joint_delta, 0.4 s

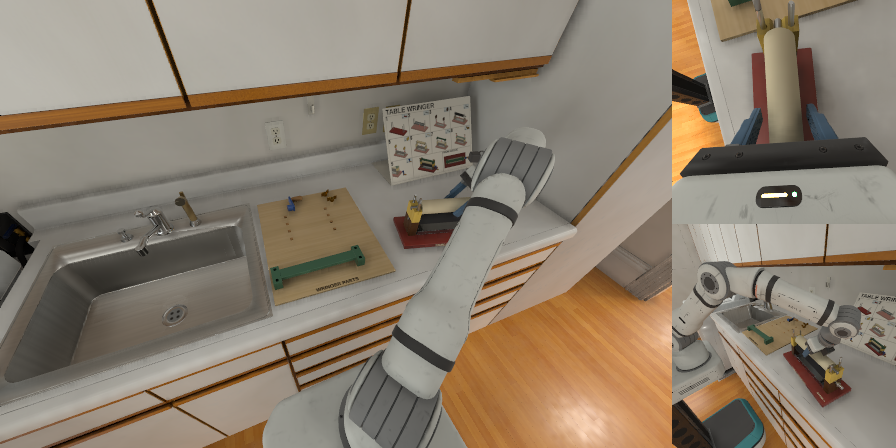R joints 59 50 63 25 91 42, 453 -465 115, 15 54 -83, 96 -27 0, 61. Torso joints 540. Base. Camera 0 119 649, 67 -27 -69, -38 -93 0

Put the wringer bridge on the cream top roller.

R494471502502523514490
